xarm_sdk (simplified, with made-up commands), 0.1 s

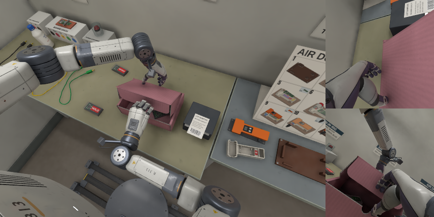R 465 50 133, 77 13 -62, 62 9 78, 45, tips 8 -2 125, 21 59 125, 3 57 125, -12 54 121, -27 57 109. L 612 84 106, -24 37 -90, -62 66 43, 68, tips 11 -5 124, 22 -88 126, 4 -88 125, -13 -89 122, -27 -89 109. Base. Camera 229 -204 734, 39 26 -88, 43 -90 -7
right.set_servo_cartesian([464.8, 50.1, 133.3, 128.5, -0.3, 99.0])
right.set_gripper_position(400)
right.move_thumb(7.9, -1.7, 125.1)
right.move_index(21.2, 59.5, 125.3)
right.move_middle(3.1, 57.4, 124.8)
right.move_ring(-12.0, 54.1, 121.2)
right.move_little(-27.3, 57.4, 108.8)
left.set_servo_cartesian([612.4, 83.9, 105.6, 154.3, 4.0, -138.7])
left.set_gripper_position(602)
left.move_thumb(10.8, -4.7, 124.4)
left.move_index(21.6, -87.7, 126.1)
left.move_middle(3.6, -87.8, 124.9)
left.move_ring(-12.7, -88.5, 121.6)
left.move_little(-27.1, -89.3, 109.2)
base.move(0.0, 0.0, 0.0)

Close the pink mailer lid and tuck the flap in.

right.set_servo_cartesian([461.0, 49.2, 115.3, 133.0, 0.0, 99.0])
right.set_gripper_position(406)
right.move_thumb(8.1, -1.3, 125.4)
right.move_index(21.3, 60.1, 125.7)
right.move_middle(3.5, 57.1, 125.1)
right.move_ring(-12.3, 53.3, 120.5)
right.move_little(-26.7, 56.9, 108.6)
left.set_servo_cartesian([608.7, 83.1, 99.4, 158.8, 3.1, -135.9])
left.set_gripper_position(584)
left.move_thumb(18.9, -6.7, 124.4)
left.move_index(22.3, -86.4, 126.2)
left.move_middle(3.6, -87.4, 124.9)
left.move_ring(-12.7, -88.7, 121.6)
left.move_little(-27.3, -90.6, 109.1)
base.move(0.0, -0.2, 0.0)
